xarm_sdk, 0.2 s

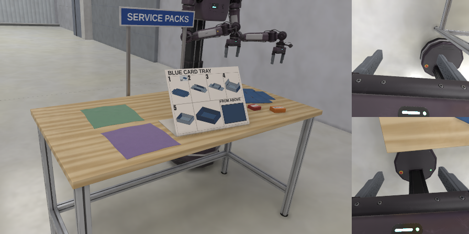R 308 37 212, 0 0 -100, 0 -100 0, 110. L 429 441 164, 0 0 -100, 0 -100 0, 110. Base. Camera 1794 -1544 533, -75 55 -37, 57 82 7
right.set_servo_cartesian([307.8, 36.7, 212.0, 179.9, 0.2, 0.0])
right.set_gripper_position(850)
left.set_servo_cartesian([428.8, 441.4, 163.7, 179.9, 0.2, 0.0])
left.set_gripper_position(850)
base.move(0.0, 0.0, 0.0)

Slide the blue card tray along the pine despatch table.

right.set_servo_cartesian([309.0, 36.9, 211.6, 179.9, 0.3, 0.0])
left.set_servo_cartesian([430.0, 441.9, 163.1, 179.9, 0.3, 0.0])
base.move(18.6, -1.9, 0.0)
